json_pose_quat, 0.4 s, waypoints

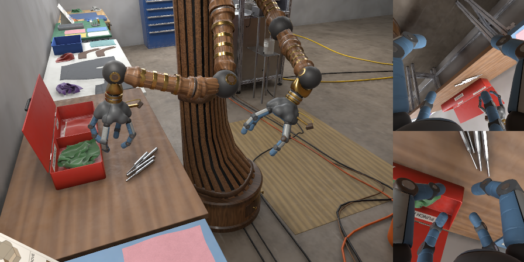R -101 -826 1005, -20 -9 -98, 35 -93 1, 74, tips 0 -47 178, 47 0 178, 0 47 178, -46 0 178. L 407 -547 990, -44 -39 -81, 69 -72 -3, 160, tips 0 89 179, 90 0 179, 0 -90 179, -90 0 179. Base. Camera 643 -1505 1599, -41 76 -51, 89 46 -3
{"right": {"position": [-0.101, -0.826, 1.005], "rotation": [0.024, 0.978, 0.179, -0.109], "gripper": 0.074, "thumb": [0.000, -0.047, 0.178], "index": [0.047, 0.000, 0.178], "middle": [0.000, 0.047, 0.178], "ring": [-0.046, 0.000, 0.178]}, "left": {"position": [0.407, -0.547, 0.990], "rotation": [0.105, 0.880, 0.360, -0.291], "gripper": 0.160, "thumb": [0.000, 0.089, 0.179], "index": [0.090, 0.000, 0.179], "middle": [0.000, -0.090, 0.179], "ring": [-0.090, 0.000, 0.179]}, "base": [0.000, 0.000, 0.000]}

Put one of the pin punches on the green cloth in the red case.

{"right": {"position": [-0.050, -0.788, 0.977], "rotation": [0.039, 0.964, 0.256, -0.061], "gripper": 0.056, "thumb": [0.000, -0.039, 0.178], "index": [0.039, 0.000, 0.178], "middle": [0.000, 0.039, 0.178], "ring": [-0.039, 0.000, 0.178]}, "left": {"rotation": [0.106, 0.880, 0.360, -0.291], "gripper": 0.159, "thumb": [0.000, 0.090, 0.179], "index": [0.090, 0.000, 0.178], "middle": [0.000, -0.089, 0.178], "ring": [-0.090, 0.000, 0.178]}}
